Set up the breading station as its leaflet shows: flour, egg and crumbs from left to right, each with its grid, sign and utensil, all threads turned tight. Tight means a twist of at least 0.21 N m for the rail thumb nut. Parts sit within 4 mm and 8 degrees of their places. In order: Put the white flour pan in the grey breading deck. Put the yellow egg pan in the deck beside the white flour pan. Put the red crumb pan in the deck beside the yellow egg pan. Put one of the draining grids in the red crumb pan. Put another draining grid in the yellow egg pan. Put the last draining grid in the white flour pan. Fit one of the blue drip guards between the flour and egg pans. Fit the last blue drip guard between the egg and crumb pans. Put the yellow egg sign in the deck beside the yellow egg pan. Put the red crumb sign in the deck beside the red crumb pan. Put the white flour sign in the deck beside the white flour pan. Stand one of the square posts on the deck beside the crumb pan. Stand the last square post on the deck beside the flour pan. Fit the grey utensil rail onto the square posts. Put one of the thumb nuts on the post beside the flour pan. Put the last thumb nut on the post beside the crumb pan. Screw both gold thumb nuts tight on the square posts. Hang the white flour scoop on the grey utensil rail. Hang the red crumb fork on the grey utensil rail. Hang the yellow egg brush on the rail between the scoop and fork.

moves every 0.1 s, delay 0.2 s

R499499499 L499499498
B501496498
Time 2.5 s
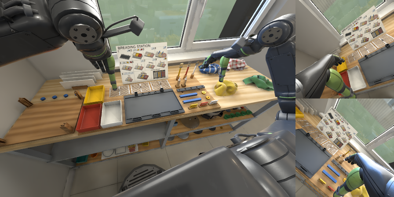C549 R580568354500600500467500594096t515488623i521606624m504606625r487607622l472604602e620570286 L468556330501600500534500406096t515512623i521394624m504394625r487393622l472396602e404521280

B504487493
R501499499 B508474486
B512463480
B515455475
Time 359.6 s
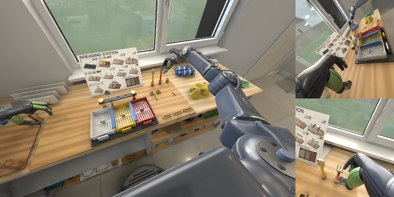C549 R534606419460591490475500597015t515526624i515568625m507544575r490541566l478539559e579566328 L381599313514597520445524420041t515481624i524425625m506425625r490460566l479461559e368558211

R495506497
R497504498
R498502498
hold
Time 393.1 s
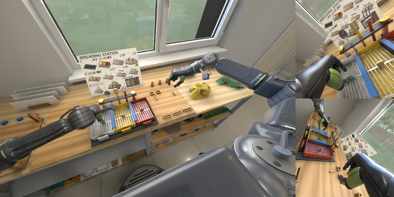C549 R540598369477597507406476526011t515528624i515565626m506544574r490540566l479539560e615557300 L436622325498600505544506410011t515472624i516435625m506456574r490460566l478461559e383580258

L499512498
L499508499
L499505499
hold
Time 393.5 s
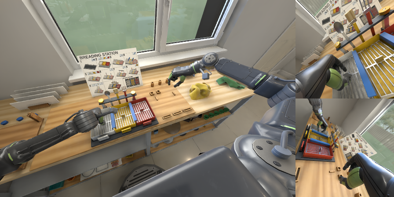C549 R540598369477597507406476526011t515528624i515565626m506544574r490540566l479539560e615557300 L436629324498600504545504411011t515472624i516435625m506456574r490460566l478461559e383583257

L500501499
hold
hold
hold
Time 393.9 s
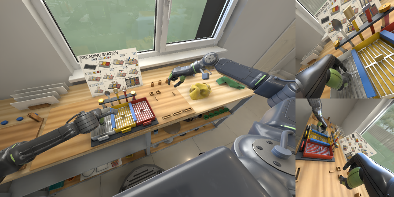C549 R540598369477597507406476526011t515528624i515565626m506544574r490540566l479539560e615557300 L436630324498600504545505411011t515472624i516435625m506456574r490460566l478461559e384584256

Lt500494500i500504500
hold
Lt500495500i500504500
Lt500496500i500504500
Lt499496500i500504500
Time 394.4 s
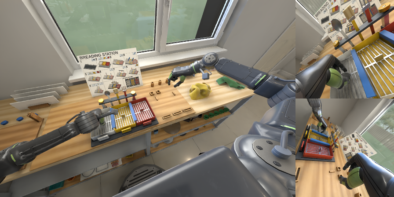C549 R540598369477597507406476526011t515528624i515565626m506544574r490540566l479539560e615557300 L436630324498600504545505411005t515467624i516439625m506456574r490460566l478461559e384584256

Lt500496500i501504500
Lt500495500i501504500
Lt500495500i500504500
Lt500495500i500505500
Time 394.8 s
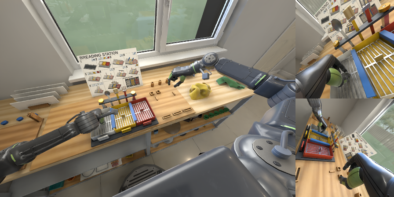C549 R540598369477597507406476526011t515528624i515565626m506544574r490540566l479539560e615557300 L436630324498600504545505411000t515462624i516443625m506456574r490460566l478461559e384584256

Lt500497499i500503499
Lt501493497i502507497m500500498r500499498l501500499
Lt501489495i502511495m500500497r500500497l501500497
L499499498m500500497r500500497
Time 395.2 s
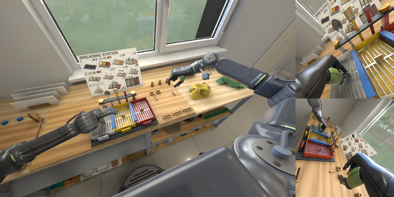C549 R540598369477597507406476526011t515528624i515565626m506544574r490540566l479539560e615557300 L436630324498600504545505411000t515460625i516445626m506456574r490460566l478461559e384584256

L498498498t501489496i501511496m500500497r500500497l500500498
Li502511496m500500497r500500497l500500498
L498499499m500500497r500500497l500499498
L498499499
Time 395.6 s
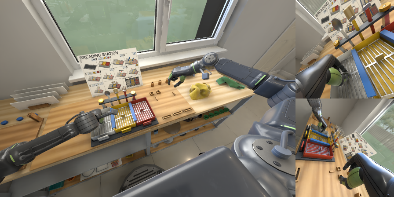C549 R540598369477597507406476526011t515528624i515565626m506544574r490540566l479539560e615557300 L435630324498600504545505411000t515460624i516446625m506456570r490460562l479460556e383584256

Lm500500497r500499497l500499498
hold
Lm500500497l500499498
Lm500500497r499499498l500499498
